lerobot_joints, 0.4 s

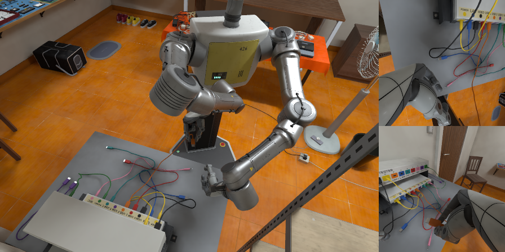R joints 102 36 -110 138 -93 98 53, 361 -213 212, 42 -8 -90, -24 -97 -3, 3, tips 16 37 134, 17 62 135, 7 49 67, -11 47 60. L joints 81 4 -75 54 122 -87 62, 495 -192 158, -97 -14 -22, -24 21 95, 17, tips 16 -28 123, 17 -74 124, 7 -47 80, -11 -44 71. Torso joints 770. Base. Camera 879 -369 923, -63 17 -76, 21 98 4
{"right_j1.pos": 101.8, "right_j2.pos": 36.0, "right_j3.pos": -109.7, "right_j4.pos": 138.2, "right_j5.pos": -93.5, "right_j6.pos": 97.6, "right_j7.pos": 53.0, "right_grip.pos": 3, "right_thumb_x.pos": 16.3, "right_thumb_y.pos": 36.6, "right_thumb_z.pos": 134.0, "right_index_x.pos": 17.1, "right_index_y.pos": 62.5, "right_index_z.pos": 135.4, "right_middle_x.pos": 7.3, "right_middle_y.pos": 48.8, "right_middle_z.pos": 67.4, "right_ring_x.pos": -10.9, "right_ring_y.pos": 46.9, "right_ring_z.pos": 60.0, "left_j1.pos": 81.3, "left_j2.pos": 3.8, "left_j3.pos": -75.5, "left_j4.pos": 54.5, "left_j5.pos": 122.1, "left_j6.pos": -86.8, "left_j7.pos": 61.6, "left_grip.pos": 16, "left_thumb_x.pos": 15.9, "left_thumb_y.pos": -27.7, "left_thumb_z.pos": 122.7, "left_index_x.pos": 17.4, "left_index_y.pos": -73.7, "left_index_z.pos": 123.8, "left_middle_x.pos": 7.0, "left_middle_y.pos": -47.1, "left_middle_z.pos": 79.8, "left_ring_x.pos": -10.6, "left_ring_y.pos": -43.7, "left_ring_z.pos": 71.3, "t1.pos": 770.1, "forward.pos": 0.0, "left.pos": 0.0, "turn_left.pos": 0.0}

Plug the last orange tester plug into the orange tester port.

{"right_j1.pos": 101.8, "right_j2.pos": 36.0, "right_j3.pos": -109.7, "right_j4.pos": 138.2, "right_j5.pos": -93.5, "right_j6.pos": 97.6, "right_j7.pos": 53.0, "right_grip.pos": 0, "right_thumb_x.pos": 18.3, "right_thumb_y.pos": 60.6, "right_thumb_z.pos": 124.9, "right_index_x.pos": 22.0, "right_index_y.pos": 37.5, "right_index_z.pos": 124.3, "right_middle_x.pos": 7.2, "right_middle_y.pos": 48.2, "right_middle_z.pos": 67.7, "right_ring_x.pos": -10.9, "right_ring_y.pos": 46.3, "right_ring_z.pos": 60.4, "left_j1.pos": 81.3, "left_j2.pos": 3.7, "left_j3.pos": -75.5, "left_j4.pos": 54.5, "left_j5.pos": 122.1, "left_j6.pos": -86.8, "left_j7.pos": 61.6, "left_grip.pos": 16, "left_thumb_x.pos": 15.8, "left_thumb_y.pos": -27.0, "left_thumb_z.pos": 122.2, "left_index_x.pos": 17.4, "left_index_y.pos": -73.7, "left_index_z.pos": 123.5, "left_middle_x.pos": 6.9, "left_middle_y.pos": -47.1, "left_middle_z.pos": 80.0, "left_ring_x.pos": -10.6, "left_ring_y.pos": -43.7, "left_ring_z.pos": 71.4, "t1.pos": 770.1, "forward.pos": 0.0, "left.pos": 0.0, "turn_left.pos": 0.0}
